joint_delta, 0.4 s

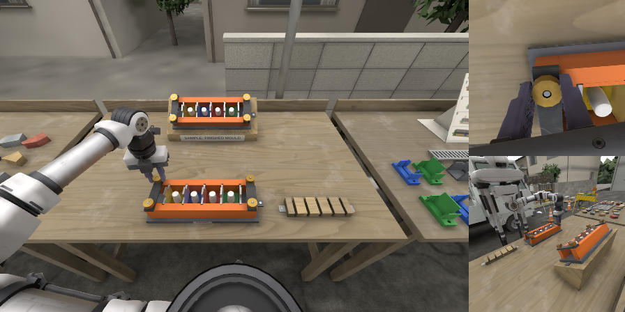R joints -89 97 87 110 82 90 -30, 631 257 88, 0 1 -100, 14 -99 -1, 27. Torso joints 598. Base. Head 0 45. Camera 251 0 572, 71 0 -71, 0 -100 0

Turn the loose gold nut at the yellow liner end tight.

R503476484502520522980495 T501 B500500500
